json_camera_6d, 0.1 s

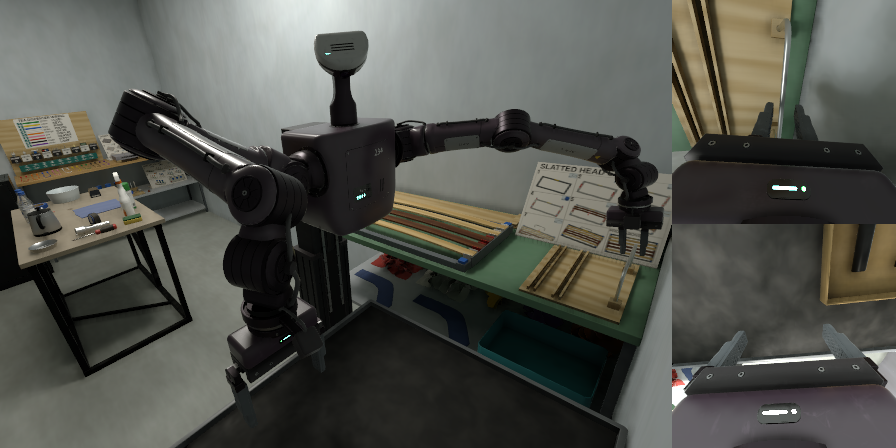R -71 234 476, 9 91 41, -72 34 -60, 110. L 823 72 920, 21 94 28, 67 7 -74, 30. Base. Camera 1441, -9 -91 -40
{"right": {"position": [-0.071, 0.234, 0.476], "rotation": [0.684, 0.240, -0.688, -0.724, 0.338, -0.602], "gripper": 0.110}, "left": {"position": [0.823, 0.072, 0.920], "rotation": [0.709, -0.339, 0.618, 0.674, 0.069, -0.736], "gripper": 0.030}, "base": [0.000, 0.000, 0.000]}

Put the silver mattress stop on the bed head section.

{"right": {"position": [-0.071, 0.235, 0.476], "rotation": [0.684, 0.241, -0.688, -0.724, 0.336, -0.602], "gripper": 0.110}, "left": {"position": [0.821, 0.086, 0.923], "rotation": [0.710, -0.339, 0.618, 0.674, 0.069, -0.736], "gripper": 0.030}, "base": [0.000, 0.000, 0.000]}
